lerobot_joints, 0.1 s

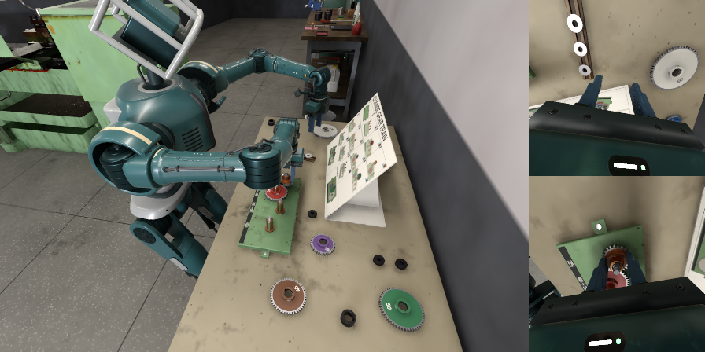R joints 94 -2 -104 89 -86 76 0, 379 90 50, 0 -1 -100, 100 1 0, 33. L joints 92 66 -92 98 -89 89 5, 460 360 112, 1 0 -100, 46 89 0, 50. Torso joints 392. Base. Camera 464 -624 687, -17 73 -66, 98 20 -3
{"right_j1.pos": 93.6, "right_j2.pos": -1.8, "right_j3.pos": -104.4, "right_j4.pos": 89.3, "right_j5.pos": -86.3, "right_j6.pos": 75.9, "right_j7.pos": -0.3, "right_grip.pos": 30, "left_j1.pos": 92.2, "left_j2.pos": 65.9, "left_j3.pos": -92.3, "left_j4.pos": 98.1, "left_j5.pos": -89.2, "left_j6.pos": 89.3, "left_j7.pos": 4.7, "left_grip.pos": 46, "t1.pos": 391.9, "forward.pos": 0.0, "left.pos": 0.0, "turn_left.pos": 0.0}

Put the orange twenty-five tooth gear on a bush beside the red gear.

{"right_j1.pos": 93.0, "right_j2.pos": -1.9, "right_j3.pos": -104.9, "right_j4.pos": 89.0, "right_j5.pos": -87.0, "right_j6.pos": 75.3, "right_j7.pos": -0.3, "right_grip.pos": 0, "left_j1.pos": 92.2, "left_j2.pos": 65.9, "left_j3.pos": -92.3, "left_j4.pos": 98.1, "left_j5.pos": -89.2, "left_j6.pos": 89.3, "left_j7.pos": 4.7, "left_grip.pos": 46, "t1.pos": 391.9, "forward.pos": 0.0, "left.pos": 0.0, "turn_left.pos": 0.0}
